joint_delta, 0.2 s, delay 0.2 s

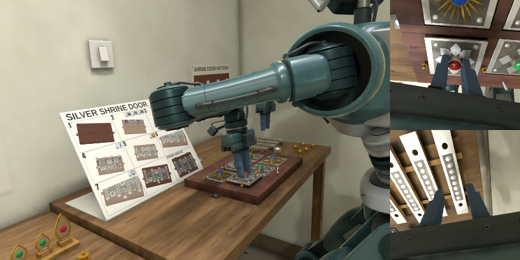R joints 86 69 -96 89 -91 81 -159, 465 -425 75, 0 0 -100, -1 -100 0, 37. L joints 77 37 -94 123 -94 88 -103, 299 107 54, -18 3 -98, -16 -99 0, 20. Torso joints 347. Base. Camera -88 834 359, 60 -77 -21, -80 -60 -5

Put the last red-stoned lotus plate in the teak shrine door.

L487499490492482490500480 B500500500
